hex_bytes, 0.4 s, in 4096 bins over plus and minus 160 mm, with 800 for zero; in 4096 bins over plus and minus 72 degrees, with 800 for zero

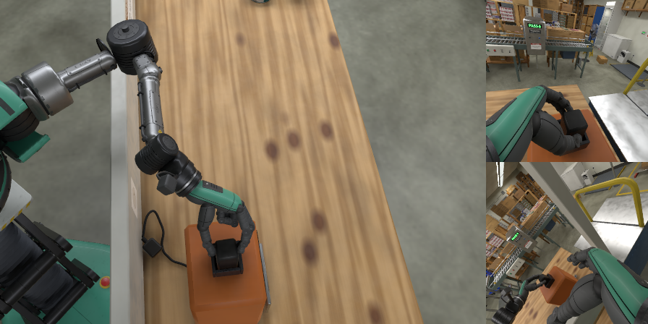R -320 669 112, 62 33 71, 66 27 -70, 96, tips 15 -12 123, 21 106 124, 4 106 125, -13 107 122, -28 104 102. L -5 873 296, 13 71 -69, -99 4 -15, 39, tips 18 -15 125, 24 -69 126, 7 -69 125, -10 -43 56, -22 -42 51. Camera 1175, 2 88 48, 100 -3 0

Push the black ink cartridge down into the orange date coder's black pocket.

8008007FF8008008000008008008008008008008008008008008008008008008008977FD6517F581B8064DF7E08A27FE80071C8007F671180080181D84F7F6805830
